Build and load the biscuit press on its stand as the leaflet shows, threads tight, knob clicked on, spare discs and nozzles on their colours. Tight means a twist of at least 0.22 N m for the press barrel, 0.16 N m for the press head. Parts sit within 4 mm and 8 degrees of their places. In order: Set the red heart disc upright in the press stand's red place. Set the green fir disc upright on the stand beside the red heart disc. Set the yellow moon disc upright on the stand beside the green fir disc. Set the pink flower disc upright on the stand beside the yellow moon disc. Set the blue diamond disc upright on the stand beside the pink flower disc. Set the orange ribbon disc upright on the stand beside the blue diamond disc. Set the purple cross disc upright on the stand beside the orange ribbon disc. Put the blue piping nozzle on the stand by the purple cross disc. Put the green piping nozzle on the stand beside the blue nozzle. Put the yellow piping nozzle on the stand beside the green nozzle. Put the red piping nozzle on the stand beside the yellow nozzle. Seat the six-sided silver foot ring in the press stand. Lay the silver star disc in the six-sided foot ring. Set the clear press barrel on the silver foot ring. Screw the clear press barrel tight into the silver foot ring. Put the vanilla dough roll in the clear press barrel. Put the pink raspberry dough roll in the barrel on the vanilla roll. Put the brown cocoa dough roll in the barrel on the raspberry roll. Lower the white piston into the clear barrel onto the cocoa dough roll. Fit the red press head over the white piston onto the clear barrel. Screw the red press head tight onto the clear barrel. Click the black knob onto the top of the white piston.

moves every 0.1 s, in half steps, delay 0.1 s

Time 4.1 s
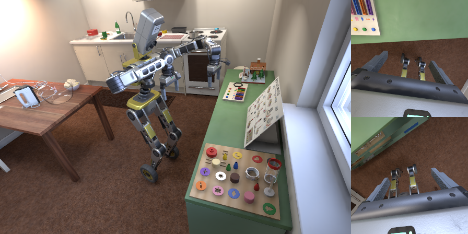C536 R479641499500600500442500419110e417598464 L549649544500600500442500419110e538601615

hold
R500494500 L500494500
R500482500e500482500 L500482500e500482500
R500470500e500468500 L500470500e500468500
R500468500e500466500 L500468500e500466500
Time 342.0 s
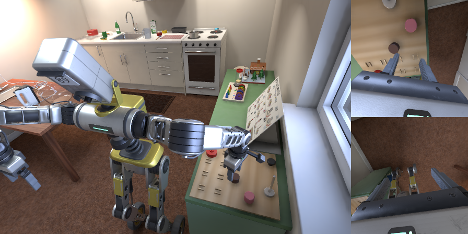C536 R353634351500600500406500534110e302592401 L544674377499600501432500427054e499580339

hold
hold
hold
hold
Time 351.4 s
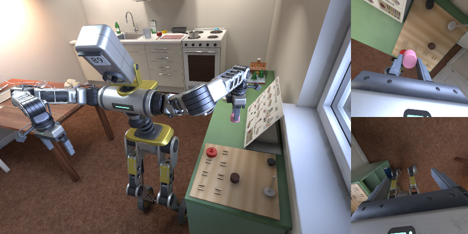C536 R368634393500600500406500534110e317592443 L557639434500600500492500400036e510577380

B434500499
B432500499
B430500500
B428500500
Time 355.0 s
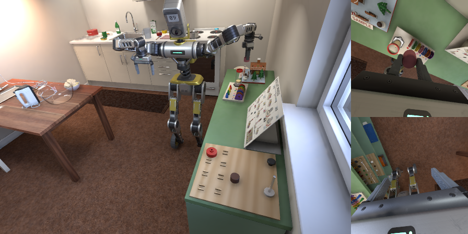C536 R432634571500600500406500535110e381592621 L621639611500600500492500400036e574577557

L486542548500480500500
L482556563500472500500
L482558563500470500500
L484548556502474501500
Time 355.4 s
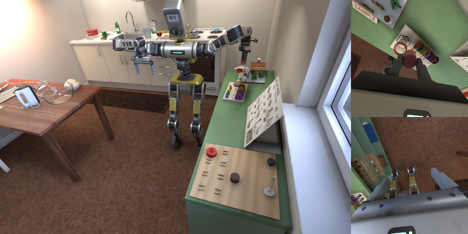C536 R432634571500600500406500535110e381592621 L618649622500600499509499400036e582579560

L489530536502484499500
L494516519501492498500
hold
L499502502
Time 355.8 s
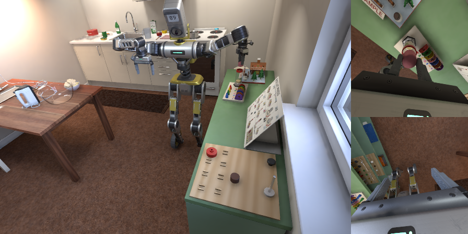C536 R432634571500600500406500535110e381592621 L616655629500600500520500402036e590581564

hold
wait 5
L501504498
L499512498
L496520499499500502500
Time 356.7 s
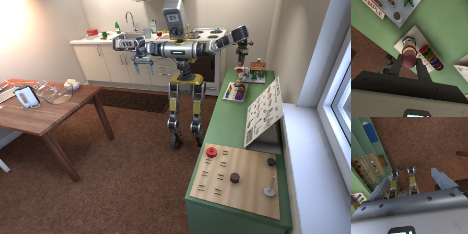C536 R432634571500600500406500535110e381592621 L616656629500600500519500402036e590581564

L494524498
L497524497
L498522499
L498522499
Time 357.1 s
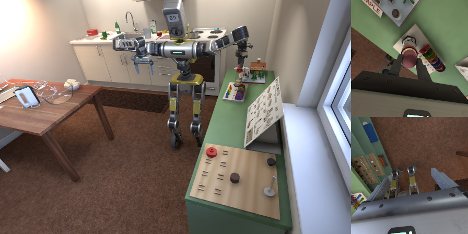C536 R432634571500600500406500535110e381592621 L616661628499600500519500402036e591581565

L500522500
L500520500
L500518500
L500512500
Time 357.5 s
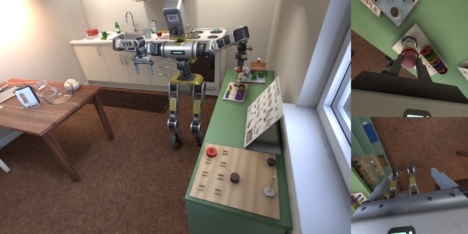C536 R432634571500600500406500535110e381592621 L615665628499600500519500402036e593582566

L500506500
L500502500
hold
hold
hold
